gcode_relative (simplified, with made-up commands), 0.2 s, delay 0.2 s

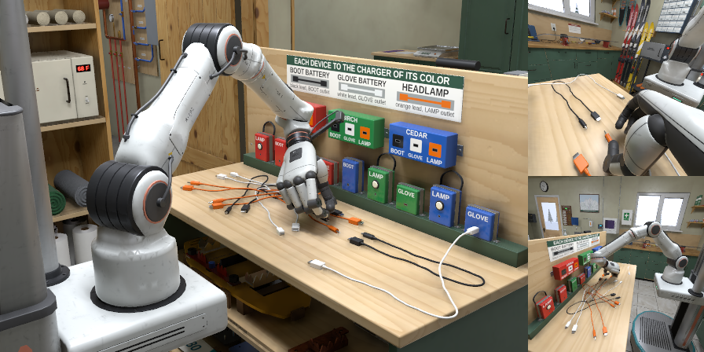R 586 79 36, 19 -41 -89, -83 -55 7, 15, tips 24 40 155, 25 90 157, 9 62 105, -14 57 94, -30 55 85. Base. Camera -333 -960 570, 55 78 -30, 81 -58 -2

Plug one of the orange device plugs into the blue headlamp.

G91 G1 X-4.0 Y5.7 Z-2.6 A1.0 B-0.9 C0.0 S9.4
M100 (thumb) -0.2 2.5 0.0
